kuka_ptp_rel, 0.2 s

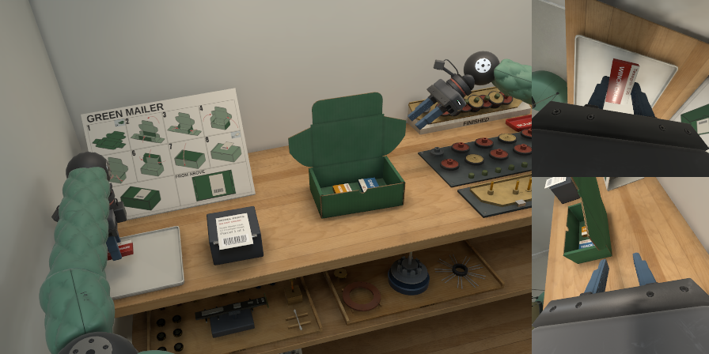R joints 83 48 -69 89 117 -63 -40, 905 -183 147, 20 77 -60, 97 -25 0, 44. L joints 109 61 -108 70 99 -91 91, 861 667 69, 0 0 -100, 99 -11 0, 39. Torso joints 452. Base. Camera -68 590 777, 80 -26 -55, -37 -92 -10

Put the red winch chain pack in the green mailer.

L: PTP_REL {A1 2.07, A2 -0.37, A3 -0.94, A4 -0.21, A5 0.70, A6 -1.18, A7 0.02}
L: GRIP(34.9)
